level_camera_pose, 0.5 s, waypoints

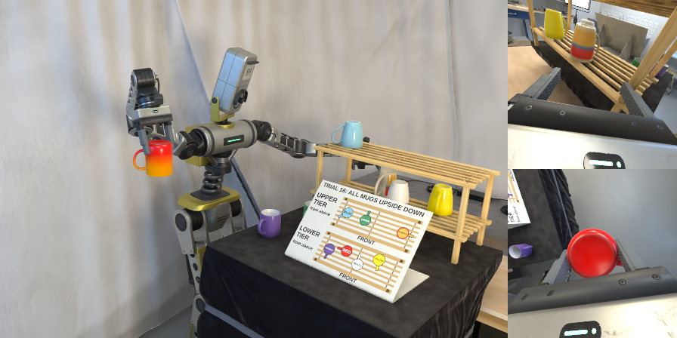R -269 376 1434, 24 94 -24, -71 0 -71, 76. L 528 627 2165, 2 14 -99, -100 0 -2, 105. Base. Camera 784, 1 29 96, 100 -3 0
R433594609524594476429500429076 L632657791502514401400500498105 B500500500

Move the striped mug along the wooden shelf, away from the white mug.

R433594609524594476429500429066 L642658747502514401400500498105
